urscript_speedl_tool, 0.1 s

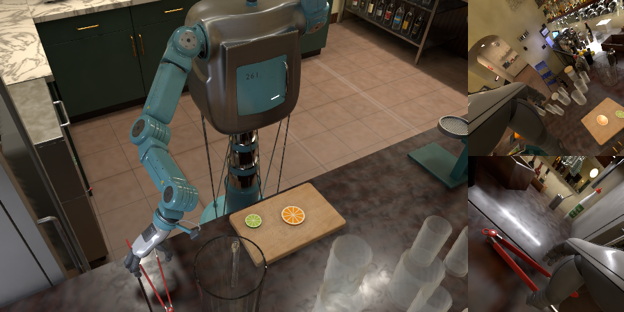R -214 883 551, 0 100 0, -88 0 -47, 68, tips 15 5 125, 24 88 126, 6 87 125. L 211 284 883, 0 100 0, -47 0 88, 96, tips 15 12 123, 21 -106 124, 4 -106 125. Camera 926, 0 67 74, 100 0 0

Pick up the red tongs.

speedl(in_tool([0.000, 0.001, 0.064, 0.00, 0.00, 0.00]), a=5) # right
rq_move(93) # right
set_thumb([0.001, 0.010, 0.000]) # right
set_index([0.000, -0.015, 0.000]) # right
set_middle([0.000, -0.019, 0.000]) # right
speedl(in_tool([0.000, 0.000, 0.000, 0.00, 0.00, 0.00]), a=5) # left
rq_move(0) # left
set_thumb([0.000, 0.000, 0.000]) # left
set_index([0.000, 0.000, 0.000]) # left
set_middle([0.000, 0.000, 0.000]) # left
